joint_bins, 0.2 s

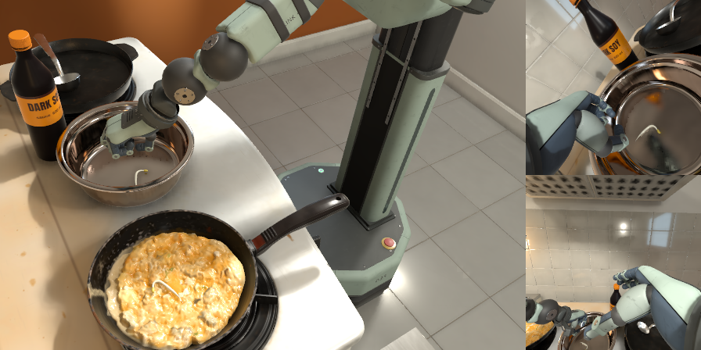R joints 144 36 69 131 53 31 40, 497 -38 391, 46 68 -57, 89 -37 28, 81, tips 13 -10 103, 18 89 104, 3 90 105, -11 90 102. L joints 108 -9 -15 55 -31 -12 7, 686 93 89, -3 -12 -99, -92 39 -2, 9, tips 14 -24 90, 15 -54 91, 5 -36 62, -8 -34 55. Torso joints 735. Camera 857 721 695, -41 -56 -72, -85 52 8

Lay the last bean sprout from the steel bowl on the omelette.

128 128 128 128 128 128 128 255 128 128 128 128 128 128 128 128 128 128 128 128 124 128 129 119 127 120 129 28 128 128 128 128 128 128 128 128 128 128 128 128 128
